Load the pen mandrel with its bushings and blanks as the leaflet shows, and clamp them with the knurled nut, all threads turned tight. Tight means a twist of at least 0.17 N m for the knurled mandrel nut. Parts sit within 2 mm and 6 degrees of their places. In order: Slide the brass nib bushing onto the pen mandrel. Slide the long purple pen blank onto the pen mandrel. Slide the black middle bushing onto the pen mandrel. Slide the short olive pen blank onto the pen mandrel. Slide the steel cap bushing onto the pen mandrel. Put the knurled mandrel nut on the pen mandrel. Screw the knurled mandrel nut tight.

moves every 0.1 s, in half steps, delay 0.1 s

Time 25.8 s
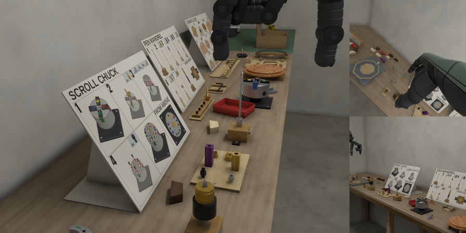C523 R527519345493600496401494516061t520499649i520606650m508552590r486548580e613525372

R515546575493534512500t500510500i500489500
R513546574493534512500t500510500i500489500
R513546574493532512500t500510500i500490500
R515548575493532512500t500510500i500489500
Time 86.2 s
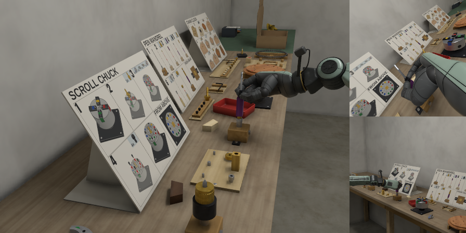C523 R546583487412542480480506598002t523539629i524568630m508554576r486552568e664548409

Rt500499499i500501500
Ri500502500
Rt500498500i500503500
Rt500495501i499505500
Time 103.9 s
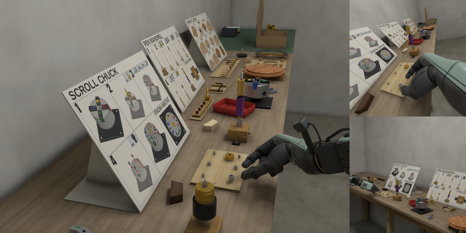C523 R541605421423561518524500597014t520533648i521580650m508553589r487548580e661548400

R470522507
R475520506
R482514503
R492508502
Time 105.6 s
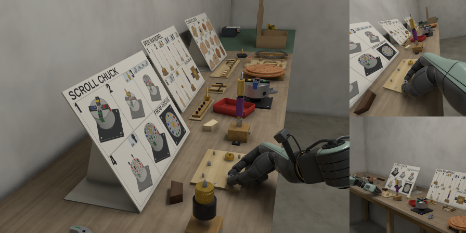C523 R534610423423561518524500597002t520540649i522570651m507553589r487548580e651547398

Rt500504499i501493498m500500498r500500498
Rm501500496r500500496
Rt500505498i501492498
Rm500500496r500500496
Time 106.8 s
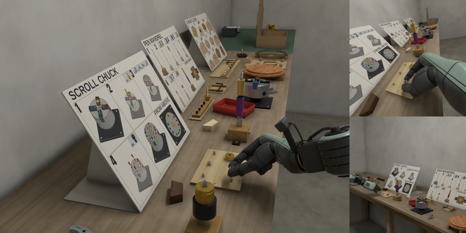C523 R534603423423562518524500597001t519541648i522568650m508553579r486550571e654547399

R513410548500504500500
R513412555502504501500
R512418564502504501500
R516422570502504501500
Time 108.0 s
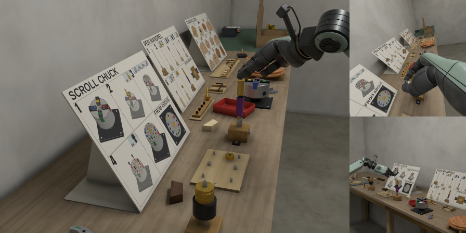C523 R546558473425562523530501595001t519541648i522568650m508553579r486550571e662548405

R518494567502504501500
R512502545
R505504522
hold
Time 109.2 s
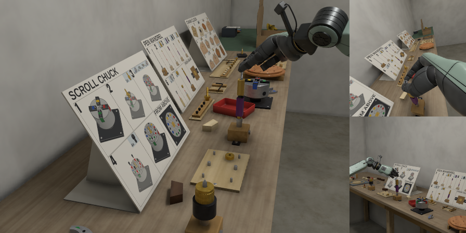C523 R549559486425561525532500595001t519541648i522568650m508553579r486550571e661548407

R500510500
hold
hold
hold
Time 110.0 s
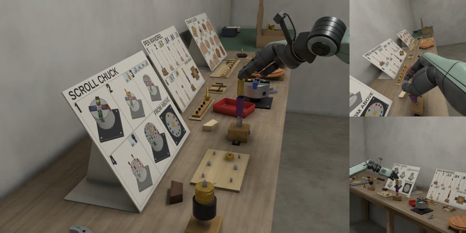C523 R549565486425561525532500595001t519541648i522568650m508553579r486550571e662548407

R501512498
hold
hold
hold
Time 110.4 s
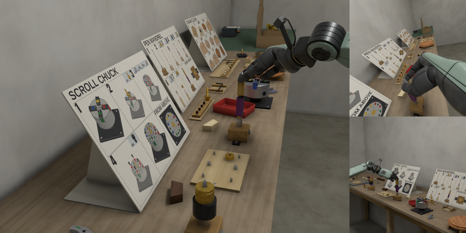C523 R549567486425561525532500595001t520541648i522568650m508553579r486550571e662548406

Rt500503499i500497499
R500502500t499500500i500501500
Rt500499500
hold
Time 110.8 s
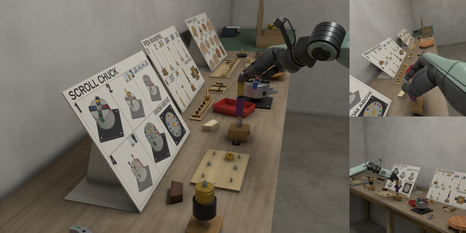C523 R549567486425561525532500595002t520540648i521569651m508553579r486550571e662548406

Rt500499500i500501500
Rt500499500
Rt500496500i499504500
Rt500496500i499504500
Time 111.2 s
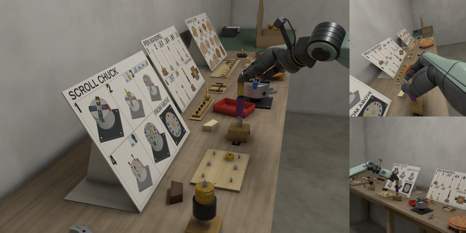C523 R549567486425561525532500595004t520538648i522570651m508553579r486550571e662548406

Rt500496500i499504500
Rt500499500i500503500m500500502r500499502
R509498496t500499500i500504500m500498504r500499505
R532496489t500496500i499506499m500497505r500499506
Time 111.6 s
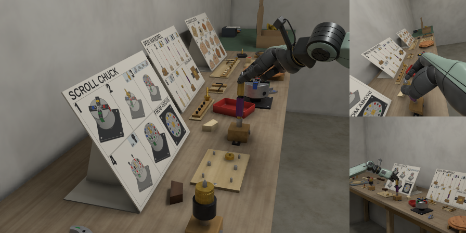C523 R550567486425561525532500595010t520534648i521575651m508553580r487550572e662548406

R549508481502504501500t500494500i499507499m500498505r500499506
R552538473502512504500t500495500m500500503r500499504
R537568474503518507500t500498500m500500503
R515588483503518507500m500500503r500500501
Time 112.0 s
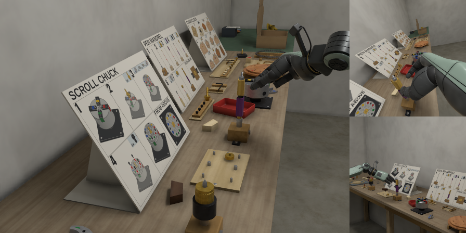C523 R560572482426560530538500593018t519529648i520582650m508551585r487548579e671549402

R495584492502512504500m500500503r500500501
R488566500m500501502
R492540502500502500500
R499518502m500502501
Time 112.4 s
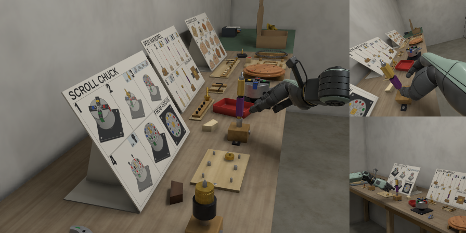C523 R559589481427557537545500590018t519529648i520583650m508551588r487548580e670549403

hold
hold
hold
R486500508
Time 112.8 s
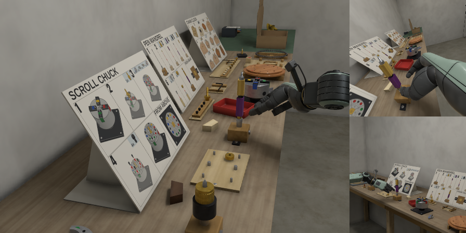C523 R559590481427557537545500589019t519529648i520583650m508552589r487548580e670549403

R473498514
R466498517
R466500517
R470500514
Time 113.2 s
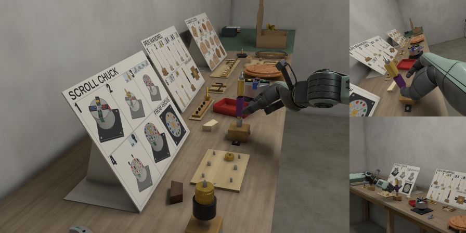C523 R553590484427557537545500589019t519529648i520583650m508552589r487548580e665548405

R477500511
hold
R496498502
hold
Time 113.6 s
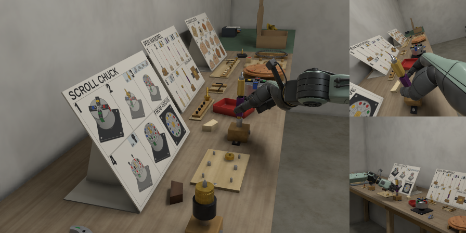C523 R549590486427557537545500589019t519529648i520583650m508552589r487548580e659548407

hold
Rt500501500
Rt500504500i500497500
hold
Rt500504500
Rt500504500i500497500
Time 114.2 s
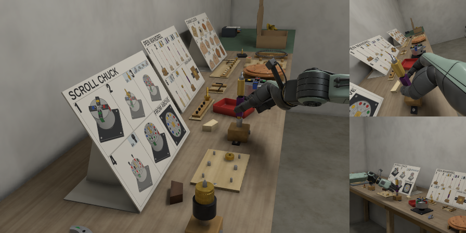C523 R549589486427557537545500589014t520533648i520581650m508552589r487548580e659548407

Ri500497500
Rt500503500
Rt500503500i501497500
Rt499503500i500497500
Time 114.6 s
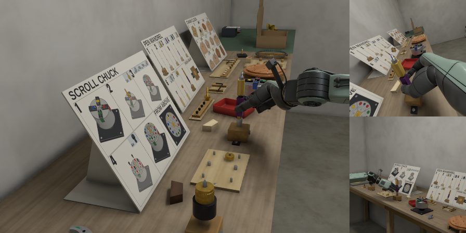C523 R549589486427557537545500589009t520536648i521578650m508552589r487548580e659548407

Rt499503500i500497500
Rt500504500i500497500
Rt500499500i500497500
Ri500499500
Rt501506498i501495498r500500499
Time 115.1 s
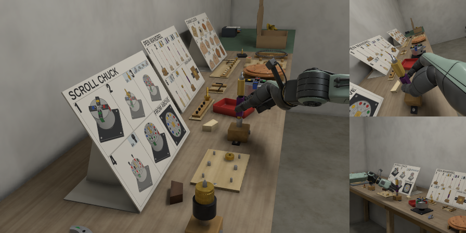C523 R549589486427557537545500589005t519539649i521575650m508552589r487548580e659548407

Rt502514496i502489496m500500496r500500497
Rt502519495i503484495r500500496
hold
Rm500500496r500500497
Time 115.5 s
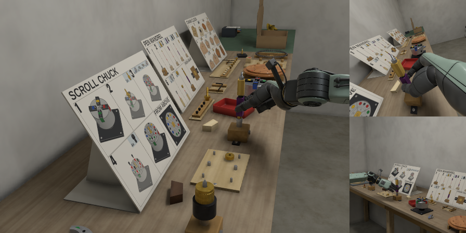C523 R549590486427558537545500589003t520540648i521573649m508553586r487548577e659548407

Rr500500497
Rm500500496r500500497
Rm500500496r500501497
Rr500501497
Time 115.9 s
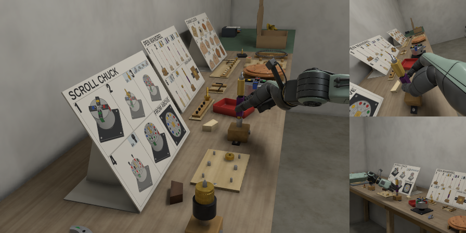C523 R549590486427558537545500589003t520541648i522573650m508553582r487548573e659548407

R502500501500494500500m500500496r500501497
R503500502500488500500
R503500502500484500500m500501497r500501498
R501500503500484500500
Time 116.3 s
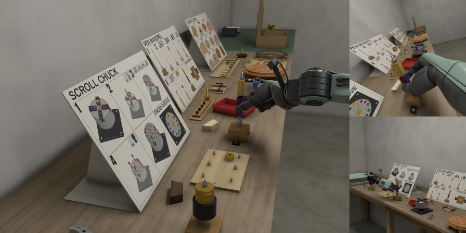C523 R549590486425558533541500591003t520541648i522573650m508553577r487549570e661548406

R502500501499490502500
Rr500502499
hold
hold
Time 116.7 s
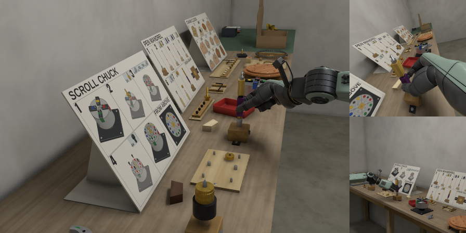C523 R549590486423557527533500594003t520541648i522573650m508554576r487551568e663548406

Rt501508498i501492498r500499500
Rt500499500i500499500
Ri500501500
hold
Rt500500499i500501500
Rt500499500i500501500
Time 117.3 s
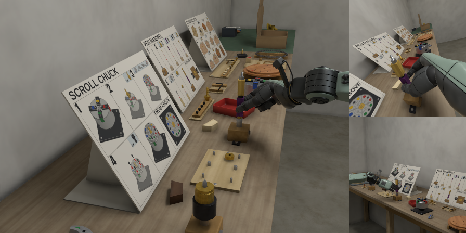C523 R549590486423557527534500594007t520539648i522575650m508554576r487551568e663548406

Rt500495500i499505500m500500501r500500501
Rt500492500i499507499m500499506r500498506
Rt500494500i499505500m500498509r500499506
Ri499502500m500498509r500499507
Rm499500507r500499506
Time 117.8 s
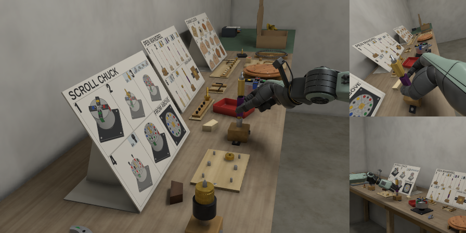C523 R549590486423557527534500594016t519532648i521582650m508552583r487549573e663548406

Rr500499505
Ri500499500
Rm500500502
Rm500500502r500500501
R502488501500498500500t500497500i499502500
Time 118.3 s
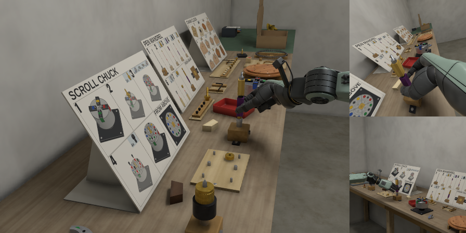C523 R549590486423557527534500594016t519531648i520581650m508552588r487548579e663548406

R507468500500492500500
R509454501500488500500
R506446501500486500500i500501500
R498448503500488500500
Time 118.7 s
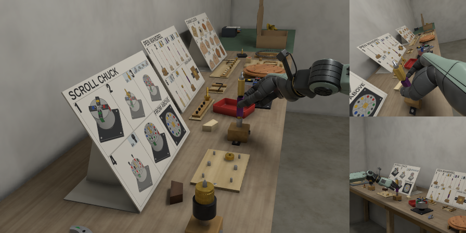C523 R550584486422557523529500596020t519529648i520583650m508552590r487548580e666549405

R491458504500490500500
R491474504
R497488501502496501500
R500496500502498501500
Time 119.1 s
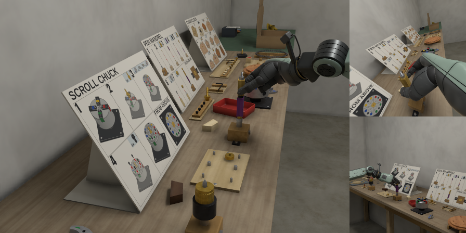C523 R549575486420558518522501598020t519529648i520583650m508552590r487548580e666549405

hold
hold
Rt500503500i500497500
Rt500505500i500495500
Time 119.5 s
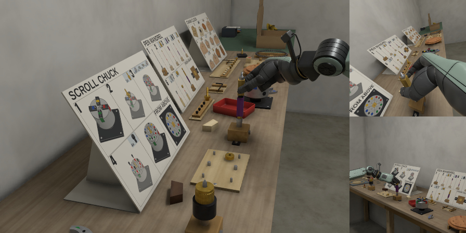C523 R549574486420557517521500598020t519529648i520583650m508552590r487548580e666549405

hold
Rt500504500i500495500
Rt500503500i500495500
Rt500503500i501495500
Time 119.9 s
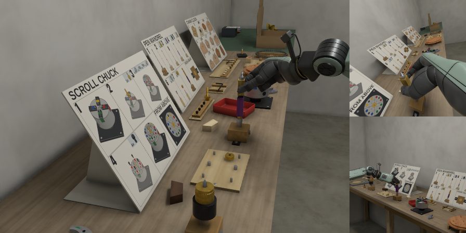C523 R549574486420557517521500598013t519533648i520579650m508552590r487548580e666549405

Rt500503500i501495500
Rt500504500i501495500
Rt500504500i500495500
Rt500499500i500499500
